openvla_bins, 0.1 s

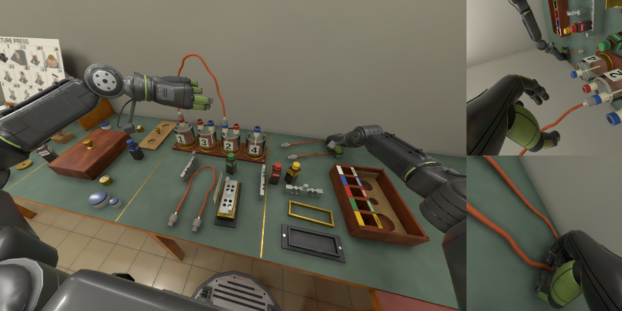R 462 -9 733, 23 66 72, -14 -71 69, 3, tips 18 34 105, 18 60 106, 6 43 73, -10 40 65, -21 39 58. L -110 -170 488, 38 -27 89, -91 -27 30, 54, tips 15 -12 124, 24 -81 125, 7 -81 125, -10 -40 66, -21 -39 60. Base. Head 13 45. Camera 509, 0 -71 -71

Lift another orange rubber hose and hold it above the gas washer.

128 129 128 128 128 128 2 128 128 128 128 127 128 128 128 128 128 128 128 128 128 128 128 128 128 128 128 128 144 128 128 128 128 128 128 128 128 128 128 128 128 128 128 128 128 128 128 128 128
